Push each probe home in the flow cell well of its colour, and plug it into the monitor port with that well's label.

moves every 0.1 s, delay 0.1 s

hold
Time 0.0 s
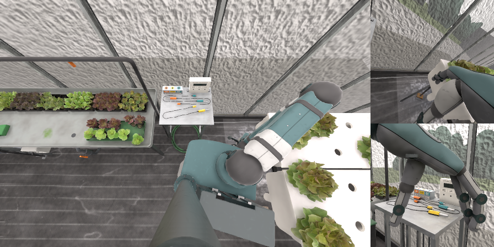C569 R601723299500600500576500565096t515488623i523605624m506606625e614593305

hold
Ri501500500
Ri502500500m501500500
Rm502500500
Rm502500500
hold
Ri501500500
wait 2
B503500506
B508500518
B513500530
B513500530
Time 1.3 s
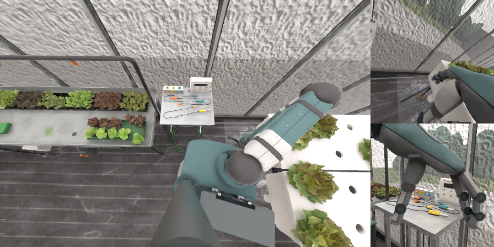C569 R601723300500600500576500565096t515488623i524605624m506606625e614593306

B508500518
hold
hold
hold
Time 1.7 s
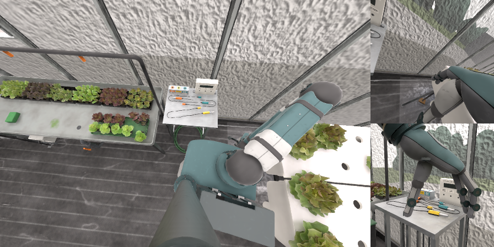C569 R601723299500600500576500565096t515488623i524605624m506606625e614593304

hold
R500503511500497500500t500503501i500496501m500497500
R499505521499493501500t500511501i500485501m500488500
R497508534499489501500t500511501m500488500
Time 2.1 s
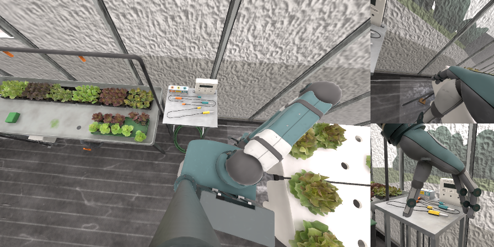C569 R601724302500600500573500568096t515490624i524602625m506604625e611592308

R493510546499487501500t500512500i500489500m500488500
R488512554499485501500t500511500i500489500m500488500
R484512556498484501500t500512500i500489500m500488500
R478511554498485501500t500513500i500489500m500488500
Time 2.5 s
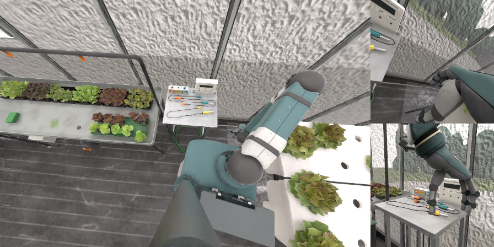C569 R598728319498600498560503580070t515504624i524587626m506590625e601590316

R473511553499485501500t500511500i500489500m500488500
R469511551499486501500t500510500i500495500m500489500
R466511549499486501500t500508500i500495500m500495500
R463511546499486501500t500503500m500497500
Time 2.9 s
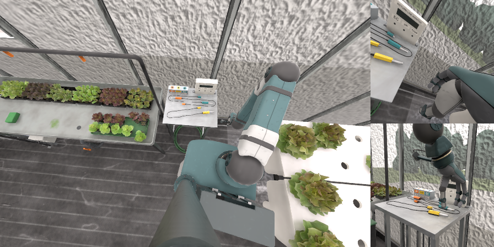C569 R588733342498600495540506591042t515518625i524574626m506574625e585591326

R460510543498487501500t500499500i500499500
R457510541499487501500t500507499i499495499m500495499
R456510538499487500500t500502500i500499500m500499500
R460508531499489500500
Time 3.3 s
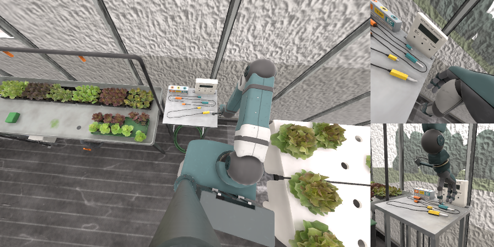C569 R569738363499600491518509598031t515524624i523570625m506570625e566596333

R466506524499492501500
R474505516500494501500i500501500
R481503511500496500500
R490501505500498500500
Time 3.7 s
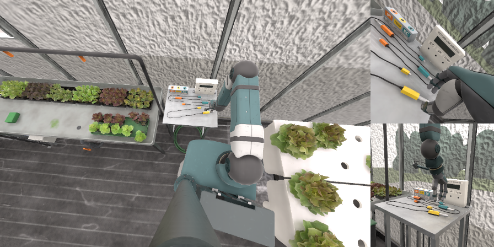C569 R556741373500599489506511599033t515523625i524571626m506571625e557599335

hold
hold
hold
R499500500
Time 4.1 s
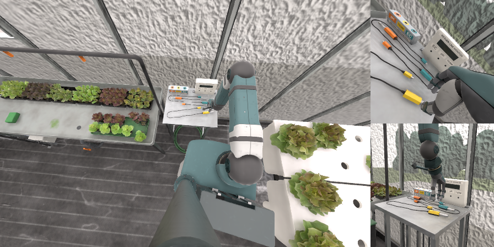C569 R555741374500599489505511599033t515523625i524571626m506571625e556599335

hold
hold
hold
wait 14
R500499500e500500498
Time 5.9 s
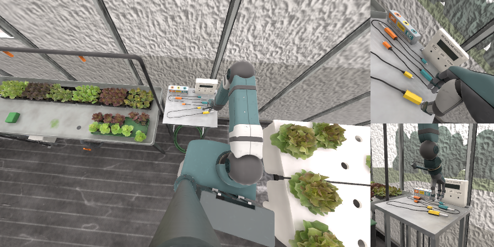C569 R554741374499599489505511599033t515523625i524571626m506571625e556599335

Re500500497
hold
hold
hold
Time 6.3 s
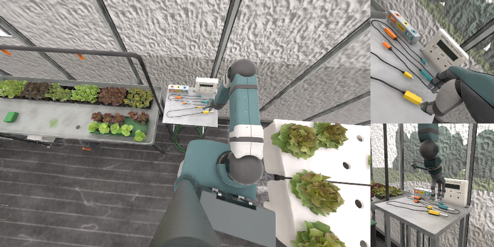C569 R554738374499599490505510599033t515523625i524571626m506571625e556597334

R496508501500496498500
R492518501500492496500
R489526502500488495500
R487531502501486494500t500502500i500499500m500499500
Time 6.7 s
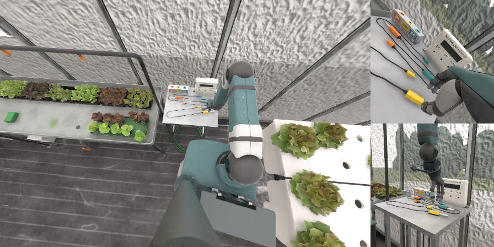C569 R552744374504599489497511599033t515523625i524571626m506571625e554604336

R490531501501489495500t500501500
R493527501501493497500t500501500
R496520500t500501500i500498500m500499500
R499514499500499500500i500499500
